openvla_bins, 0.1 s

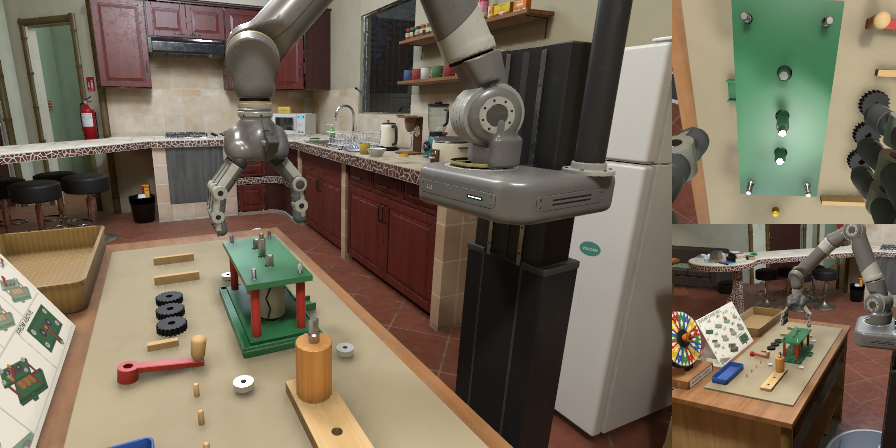R -141 -16 788, 0 96 26, -92 10 -38, 128, tips 0 -77 176, 30 75 178, 0 74 178, -30 74 178. Base. Camera 412, 0 -96 -26

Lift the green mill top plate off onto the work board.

128 135 130 128 128 128 214 128 128 128 128 128 128 128 128 128 128 128 128 128 128 128
